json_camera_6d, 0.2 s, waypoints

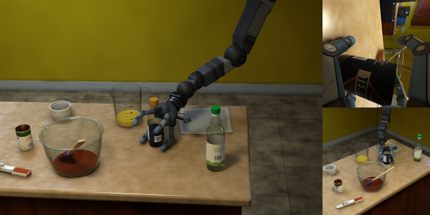R -41 101 1959, -54 67 -51, -73 -67 -10, 117, tips 0 -66 147, 67 0 147, 0 66 147, -66 0 147. Camera 1998, -4 -88 -48
{"arm": {"position": [-0.041, 0.101, 1.959], "rotation": [0.407, -0.317, -0.856, -0.735, -0.671, -0.101], "gripper": 0.117, "thumb": [0.000, -0.066, 0.147], "index": [0.067, 0.000, 0.147], "middle": [0.000, 0.066, 0.147], "ring": [-0.066, 0.000, 0.147]}}

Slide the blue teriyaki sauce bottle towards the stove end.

{"arm": {"position": [-0.042, 0.101, 1.960], "rotation": [0.412, -0.318, -0.854, -0.737, -0.668, -0.106], "gripper": 0.091, "thumb": [0.000, -0.054, 0.147], "index": [0.052, 0.000, 0.147], "middle": [0.000, 0.051, 0.147], "ring": [-0.050, 0.000, 0.147]}}
